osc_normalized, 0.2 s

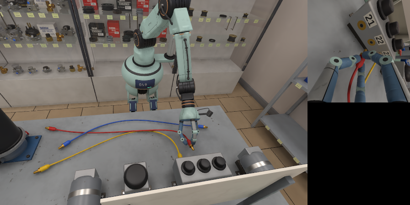R 630 130 916, 81 -5 -59, 23 -90 38, 14, tips 0 -4 143, 15 9 147, -16 18 149. Base. Camera 953 -137 1480, -71 17 -68, 17 98 7

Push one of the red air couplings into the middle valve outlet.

[0.072, -0.005, -0.008, 0.008, 0.005, -0.119, 1.00, 0.000, 0.000, 0.000, 0.000, 0.000, 0.000, 0.000, 0.000, 0.000, 0.000, 0.000, 0.000]
